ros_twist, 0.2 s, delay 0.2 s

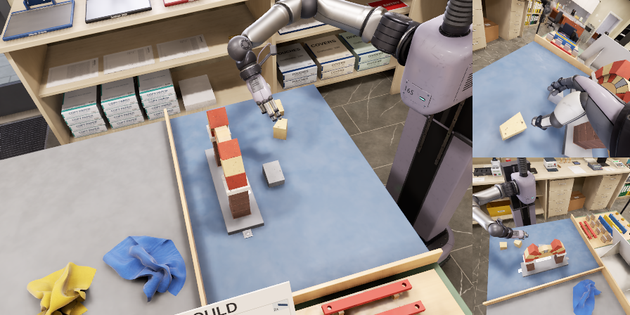R 437 -226 142, -32 13 -94, 37 93 1, 59, tips 13 4 105, 20 75 106, 5 75 106, -8 34 55. Base. Camera 898 499 868, -27 -63 -73, -86 49 -10

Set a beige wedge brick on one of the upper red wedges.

twist: {linear: {x: -0.022, y: -0.092, z: -0.097}, angular: {x: 0.43, y: 0.50, z: -0.78}}
gripper: {position: 0.059}
thumb: {thumb_x: 0.000, thumb_y: 0.000, thumb_z: 0.000}
index: {index_x: 0.000, index_y: 0.000, index_z: 0.000}
middle: {middle_x: 0.000, middle_y: 0.000, middle_z: 0.000}
ring: {ring_x: 0.000, ring_y: 0.000, ring_z: 0.000}
cmd_vel: {linear: {x: 0.000, y: 0.000}, angular: {z: 0.00}}
